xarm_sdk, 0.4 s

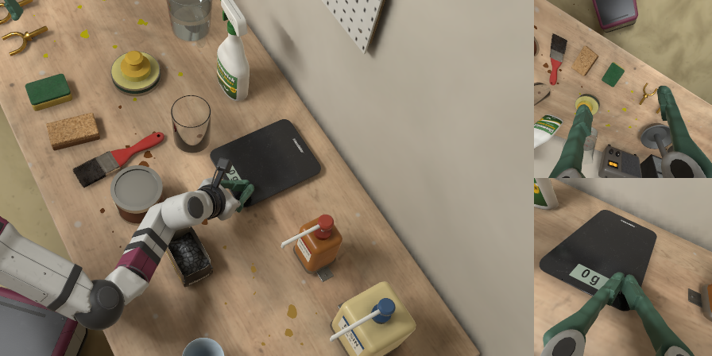R 412 -628 44, 70 -41 -59, -51 -86 0, 0. L 524 -50 306, 0 0 -100, 0 100 0, 100. Camera -233 -761 1293, 48 7 -87, 26 -96 7
right.set_servo_cartesian([412.0, -628.2, 43.6, 179.8, -54.0, -30.5])
right.set_gripper_position(0)
left.set_servo_cartesian([523.8, -49.8, 306.0, -179.9, 0.1, -180.0])
left.set_gripper_position(850)

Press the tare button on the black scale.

right.set_servo_cartesian([413.0, -628.4, 40.5, 179.9, -53.9, -30.7])
right.set_gripper_position(2)
left.set_servo_cartesian([523.7, -49.9, 306.0, -179.9, 0.1, -180.0])
